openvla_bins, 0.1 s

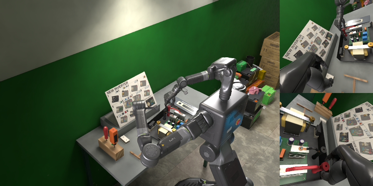R 231 107 2053, 1 82 58, -94 21 -27, 16, tips 13 25 124, 15 67 125, 7 44 63, -10 42 56, -22 42 51. L 11 174 1670, 0 82 58, 0 58 -82, 19, tips 15 -23 124, 15 -71 125, 6 -43 74, -10 -40 66, -22 -39 59. Base. Camera 1375, -1 -82 -57

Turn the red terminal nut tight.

128 128 128 128 102 111 46 129 128 128 128 128 128 128 127 130 128 128 130 128 127 130 128 128 128 128 128 128 50 128 128 128 128 128 128 128 128 128 128 128 128 128 128 128 128 128 128
